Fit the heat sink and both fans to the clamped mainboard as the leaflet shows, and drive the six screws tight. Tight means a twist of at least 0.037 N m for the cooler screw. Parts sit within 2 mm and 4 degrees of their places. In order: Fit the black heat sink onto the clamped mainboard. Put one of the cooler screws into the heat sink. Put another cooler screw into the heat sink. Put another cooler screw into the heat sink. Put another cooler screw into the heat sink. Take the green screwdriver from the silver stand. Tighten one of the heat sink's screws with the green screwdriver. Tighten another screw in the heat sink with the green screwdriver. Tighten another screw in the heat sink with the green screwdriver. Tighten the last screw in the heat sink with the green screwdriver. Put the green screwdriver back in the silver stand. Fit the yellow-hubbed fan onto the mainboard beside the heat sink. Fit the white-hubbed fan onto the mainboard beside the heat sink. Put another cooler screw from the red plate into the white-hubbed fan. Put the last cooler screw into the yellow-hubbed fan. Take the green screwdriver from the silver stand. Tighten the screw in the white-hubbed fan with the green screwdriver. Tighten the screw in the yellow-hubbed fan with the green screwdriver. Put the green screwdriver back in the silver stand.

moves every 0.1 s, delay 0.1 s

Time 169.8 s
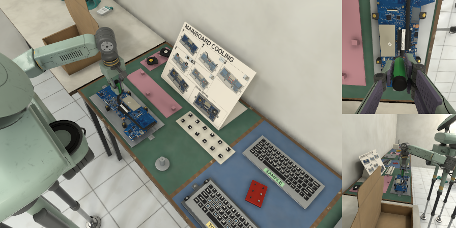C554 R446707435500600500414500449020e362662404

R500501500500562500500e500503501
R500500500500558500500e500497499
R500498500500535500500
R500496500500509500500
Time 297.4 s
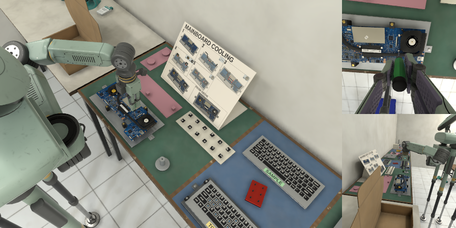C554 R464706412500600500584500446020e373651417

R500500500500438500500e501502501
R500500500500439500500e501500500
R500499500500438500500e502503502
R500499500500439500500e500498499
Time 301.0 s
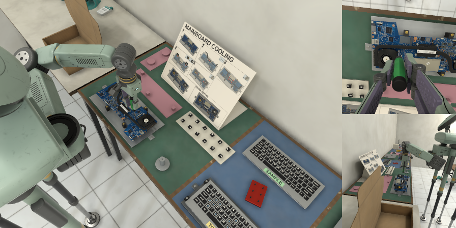C554 R464707413500600500427500569020e376663423

R500498500500452500500
R500500500500441500500e494474487
R500500500500440500500
R500500500500439500500e497488493
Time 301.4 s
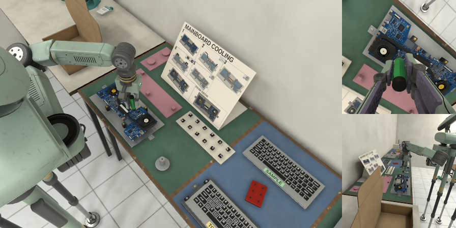C554 R464706412500600500400500502020e374653418

R500500500500438500500e498494496
R500500500500439500500e498497498
R500500500500439500500e500499500
R500500500500438500500e500503501
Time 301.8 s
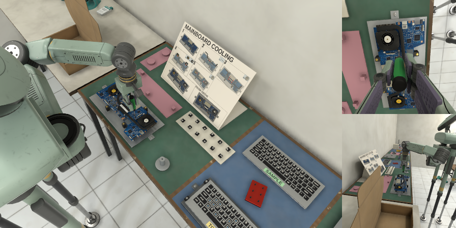C554 R464706412500600500434500425020e374651417

R500500500500438500500e500500500
R500500500500439500500e500501500
R500499500500440500500e500502501
R500500500500439500500e500500500
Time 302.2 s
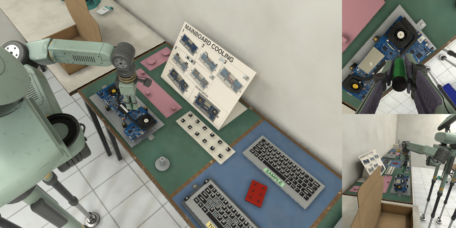C554 R464706412500600500514500401020e373652418

R500500500500438500500e501499500
R500500500500439501500e501502502
R500500500500438500500e501502501
R500500500500439500500e500499499
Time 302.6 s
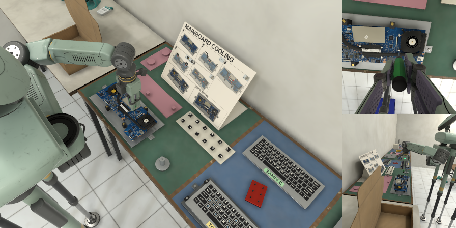C554 R464706413500600500584500446020e374652418

R500500500500439500500e499501500
R500500500500438500500e499499499
R500500501500439500500e501500500
R500500500500437501500e500494498
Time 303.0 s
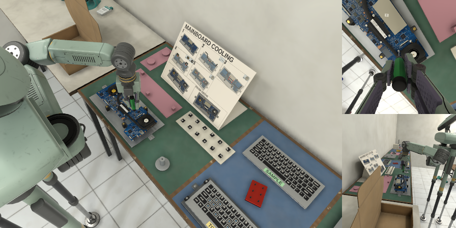C554 R464706413500600500596500529020e373651417

R500500500500442500500e500492496
R500499500500462500500
Re499499499
hold
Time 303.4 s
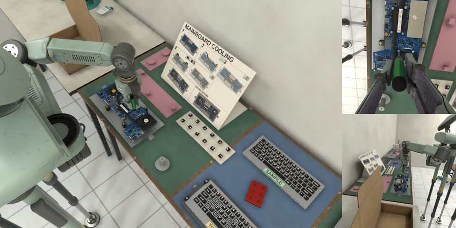C554 R464706413500600500566500575020e373649416

R500501500500500500500
hold
hold
R500502500
R499504500500504500500
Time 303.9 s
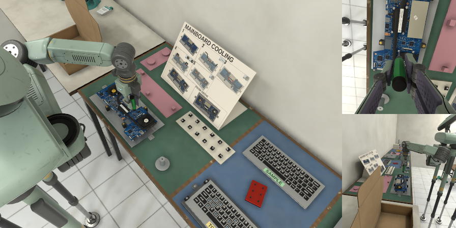C554 R464706413500600500566500575020e373650416

R499504500500524500500
R500502500500546500500
R501501500500559500500e506534517
R501501500500562500500e507531515
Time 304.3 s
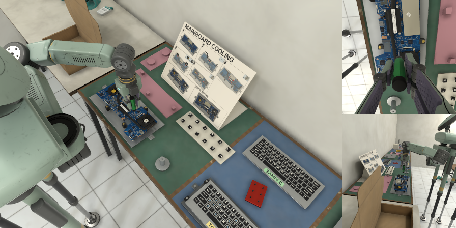C554 R464707413500600500591500541020e374658421

R500501500500562500500e503518508
R500501500500562500500e500505502
R500501500500562500500e500501500
R500501500500562500500e500498499
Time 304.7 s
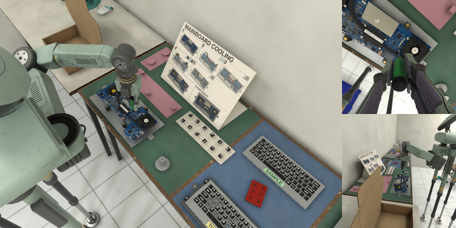C554 R464707413500600500590500457020e375662423

R500501500500562500500e500498499
R500501500500561500500e501500500
R500501500500562500500e499499499
R500501500500562500500e502503501
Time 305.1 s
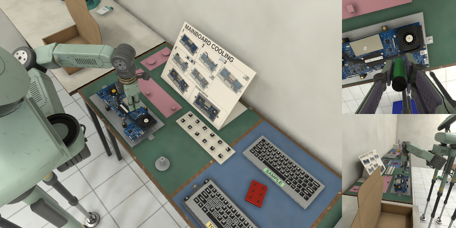C554 R464707413500600500525500403020e375662423

R500501500500562500500e501503501
R501501500500562500500e500497499
R500501500500562500500e501500500
R500501500500562500500e501500500
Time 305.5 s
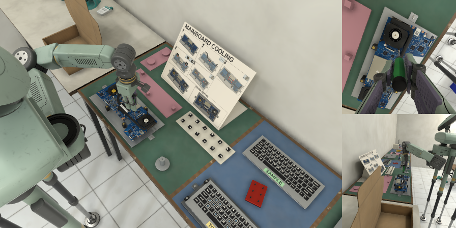C554 R464707413500600500441500419020e375662423

R500501500500561500500e500498499
R500501500500562500500e500501500
R500501500500561500500e500500500
R500501500500563500500e501502501
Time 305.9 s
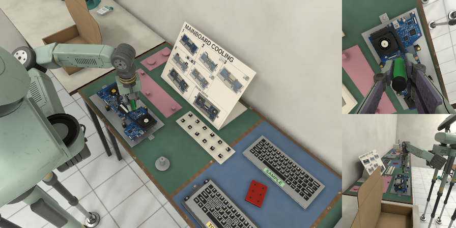C554 R464707412500600500400500492020e375662423

R500501500500562500500e501502501
R500500500500558500500e499496498
R500498500500535500500e498491496
R500496500500507500500
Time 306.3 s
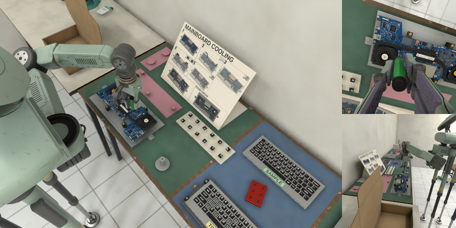C554 R464707413500600500426500567020e375661422

R500496500500475500500
R500498500500452500500e497481491
R500500500500441500500
R500500500500440500500e498485492
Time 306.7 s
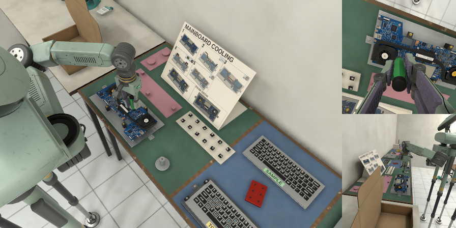C554 R464706412500600500405500532020e374653419

R500500500500440500500e499495497
R501500500500439500500e500498499
R500500500500438500500e500500500
R500500500500440500500e500504502
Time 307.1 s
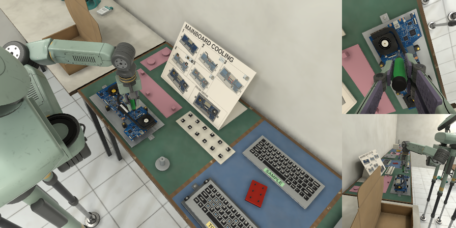C554 R464706412500600500413500450020e374651418

R500500500500438500500e500500500
R500500500500439500500e501500500
R500499500500438500500e501502501
R500500500500438500500e500498499
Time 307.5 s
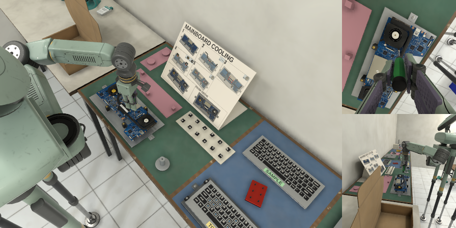C554 R464706412500600500482500402020e374652418

R500500501500438500500e500496498
R500500501500438500500e501500500
R500500500500439500500e500500500
R500500500500438500500e500500500
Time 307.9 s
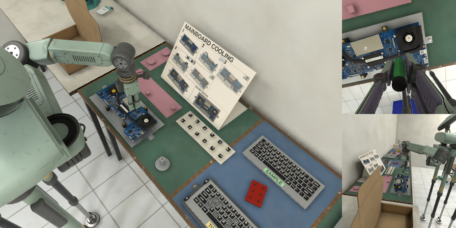C554 R464706413500600500563500423020e374652418

R499500500500440500500e500501500
R499500500500439500500e500501500
R500500500500439500500e500498499
R500500500500439500500e500496498
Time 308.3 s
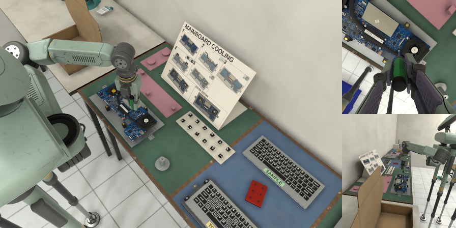C554 R464706413500600500600500498020e373651417

R500500500500439500500e500500500
R500500500500443500500e499494497
R500500500500463500500
R500499500500484500500
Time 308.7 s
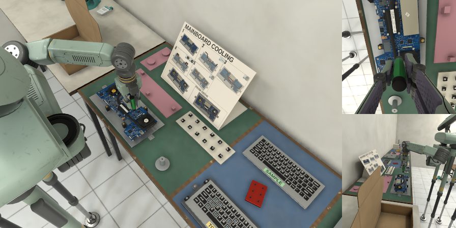C554 R464706413500600500571500571020e373649416

hold
R500500500499499500500
hold
R500500500500500500500
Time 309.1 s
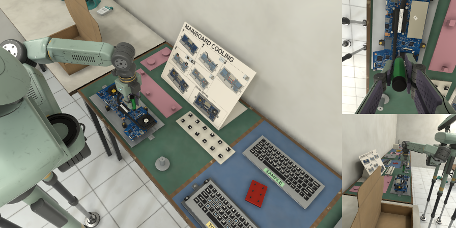C554 R464706413500600500566500575020e373649416

R500500500
R500502500
R499505500500504500500
R500504500500524500500
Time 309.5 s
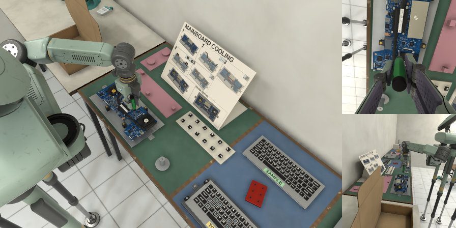C554 R464707413500600500567500574020e373649416

R500502500500546500500
R500501500500559500500e505534517
R500501500500559500500
R500501500500547500500
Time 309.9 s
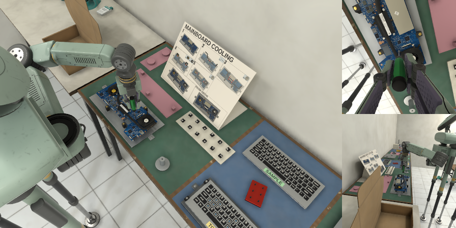C554 R464707413500600500599500511020e375661422

R500501500500531500500e501505502
R500501500500522500500e498494497
R500501500500521500500
R500501500500520500500
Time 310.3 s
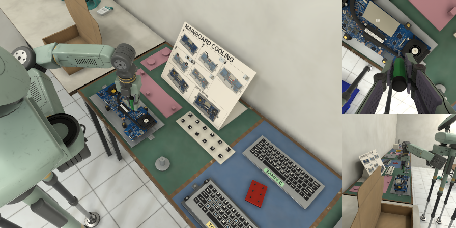C554 R464707413500600500596500473020e375662422

R500501500500523500500e500498499
R500501500500537500500e500500500
R501501500500551500500e500499500
R501501500500559500500e501504502
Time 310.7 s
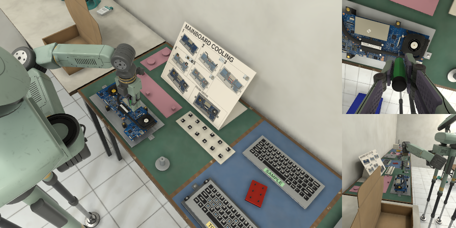C554 R464707413500600500572500430020e375662423

R501501500500562500500e501501501
R500501500500562500500e500498499
R500501500500563500500e500501500
R500501500500562500500e500501500
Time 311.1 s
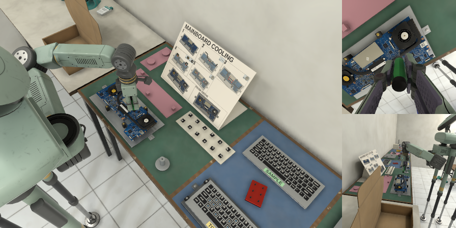C554 R464707413500600500493500400020e375662423

R501501500500560500500e500499500
R500501500500545500500e499493497
R500501500500531500500
R500501500500523500500
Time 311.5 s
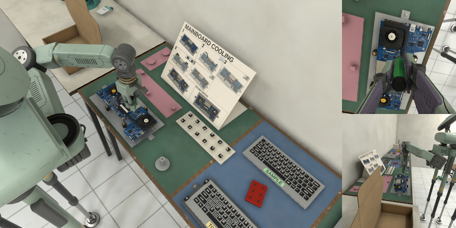C554 R464707413500600500433500426020e375661422

R500501500500521500500
R500501500500520500500e500501500
R500501500500523500500e499493497
R500501500500536500500e498494497
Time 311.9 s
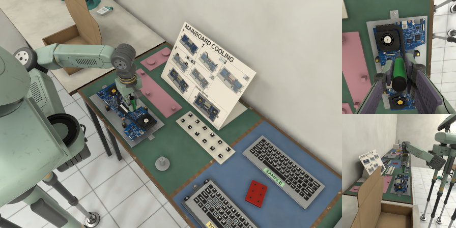C554 R464707413500600500414500450020e375662423

R500501500500551500500e501500500
R500501500500560500500e501501500
R500501499500563500500e502504502
R500501499500562500500e501501501
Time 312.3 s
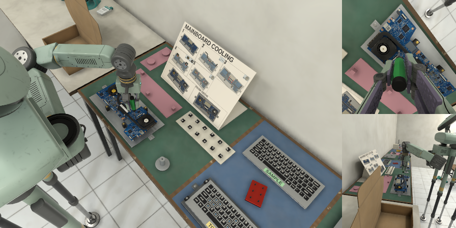C554 R464707412500600500403500524020e375662423

R500500500500559500500e500500500
R500498500500536500500
R500496500500506500500e499493497
R500496500500475500500e497481492
